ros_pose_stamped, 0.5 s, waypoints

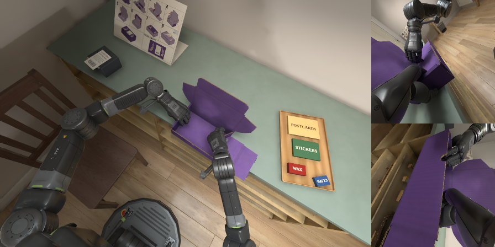R 651 -89 825, 61 -25 -75, 41 91 3, 0, tips 14 41 123, 22 55 125, 3 53 124, -12 66 121, -28 71 110. L 623 122 821, 11 -14 -98, 6 99 -13, 4, tips 14 -43 123, 21 -62 125, 4 -62 124, -12 -62 121, -28 -63 109. Base. Camera 319 -62 1602, 37 18 -91, 54 -84 5
right_pose: {position: {x: 0.6509, y: -0.0887, z: 0.8254}, orientation: {x: 0.200, y: 0.914, z: -0.059, w: 0.349}}
right_gripper: {position: 0.0000}
right_thumb: {thumb_x: 0.0135, thumb_y: 0.0414, thumb_z: 0.1228}
right_index: {index_x: 0.0215, index_y: 0.0555, index_z: 0.1252}
right_middle: {middle_x: 0.0032, middle_y: 0.0529, middle_z: 0.1240}
right_ring: {ring_x: -0.0123, ring_y: 0.0655, ring_z: 0.1214}
right_little: {little_x: -0.0283, little_y: 0.0713, little_z: 0.1099}
left_pose: {position: {x: 0.6230, y: 0.1222, z: 0.8206}, orientation: {x: 0.028, y: 0.996, z: -0.068, w: 0.055}}
left_gripper: {position: 0.0041}
left_thumb: {thumb_x: 0.0142, thumb_y: -0.0425, thumb_z: 0.1229}
left_index: {index_x: 0.0208, index_y: -0.0615, index_z: 0.1247}
left_middle: {middle_x: 0.0039, middle_y: -0.0617, middle_z: 0.1238}
left_ring: {ring_x: -0.0119, ring_y: -0.0623, ring_z: 0.1211}
left_little: {little_x: -0.0280, little_y: -0.0632, little_z: 0.1095}
base: {forward: 0.0000, left: 0.0000, turn_left: 0.000}

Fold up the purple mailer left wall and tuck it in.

right_pose: {position: {x: 0.6506, y: -0.0888, z: 0.8234}, orientation: {x: 0.199, y: 0.916, z: -0.061, w: 0.343}}
right_gripper: {position: 0.0057}
right_thumb: {thumb_x: 0.0140, thumb_y: 0.0370, thumb_z: 0.1232}
right_index: {index_x: 0.0216, index_y: 0.0587, index_z: 0.1253}
right_middle: {middle_x: 0.0031, middle_y: 0.0575, middle_z: 0.1244}
right_ring: {ring_x: -0.0123, ring_y: 0.0705, ring_z: 0.1214}
right_little: {little_x: -0.0283, little_y: 0.0757, little_z: 0.1099}
left_pose: {position: {x: 0.6231, y: 0.1218, z: 0.8195}, orientation: {x: 0.026, y: 0.996, z: -0.069, w: 0.052}}
left_gripper: {position: 0.0000}
left_thumb: {thumb_x: 0.0192, thumb_y: -0.0635, thumb_z: 0.1129}
left_index: {index_x: 0.0206, index_y: -0.0534, index_z: 0.1223}
left_middle: {middle_x: 0.0042, middle_y: -0.0564, middle_z: 0.1218}
left_ring: {ring_x: -0.0117, ring_y: -0.0603, ring_z: 0.1204}
left_little: {little_x: -0.0280, little_y: -0.0602, little_z: 0.1095}
base: {forward: 0.0000, left: -0.0001, turn_left: 0.000}
